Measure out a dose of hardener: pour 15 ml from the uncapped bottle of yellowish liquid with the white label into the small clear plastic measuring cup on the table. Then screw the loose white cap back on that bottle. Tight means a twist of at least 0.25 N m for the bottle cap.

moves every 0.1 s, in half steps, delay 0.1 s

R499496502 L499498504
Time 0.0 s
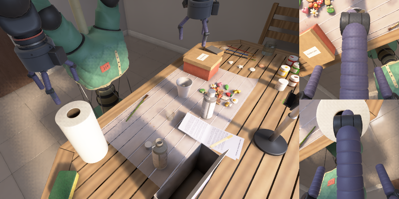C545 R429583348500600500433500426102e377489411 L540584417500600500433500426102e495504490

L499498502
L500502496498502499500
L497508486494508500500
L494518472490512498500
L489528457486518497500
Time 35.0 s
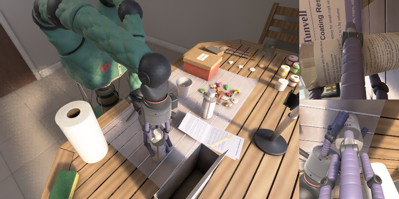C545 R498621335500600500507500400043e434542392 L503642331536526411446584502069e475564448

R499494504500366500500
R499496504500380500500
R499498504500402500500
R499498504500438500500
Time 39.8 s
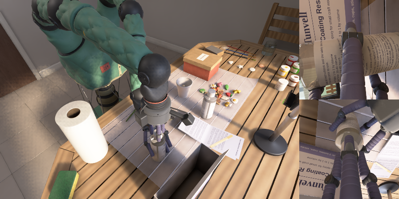C545 R498622335500600500487500599027e434543393 L503642331535526410446584503069e476564448

hold
hold
hold
R499496504500502500500
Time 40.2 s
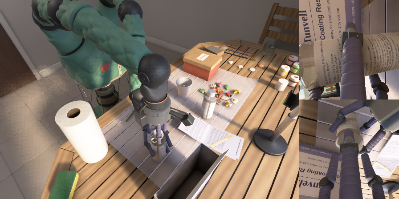C545 R498622335500600500489500599046e434543393 L503642331537526411446584502069e475564448

R499496504500502500515
R499488504
R498476506500500500540 L499496502499500502533
R495452509500500500540 L501496503
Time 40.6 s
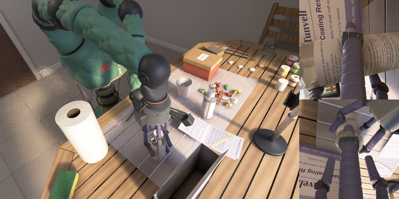C545 R498621335500600500490500599063e434543393 L503642331536526411446584502069e475564448

R487430512500500500534
R476408519e476432506 L502494505
R465392523e465412508 L500494504
R459392529e456408513
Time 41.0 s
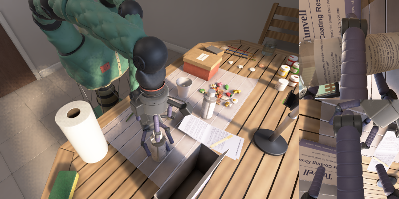C545 R496610336500600500490500599102e432536394 L503642331536526411445583502101e475564448

R456400532
R461422530 L498496510
R470442523 L494492521
R482464514 L485486544
